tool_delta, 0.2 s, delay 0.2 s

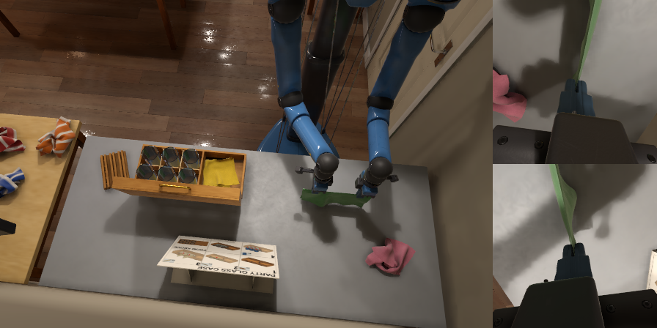R 282 1281 424, -1 99 -11, -10 -11 -99, 2. L 464 1281 405, -1 99 -12, 10 12 99, 2. Base. Camera 2255, 0 92 39, 100 0 0

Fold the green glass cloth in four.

R475509501498499500498 L524490500501499500498 B500500500
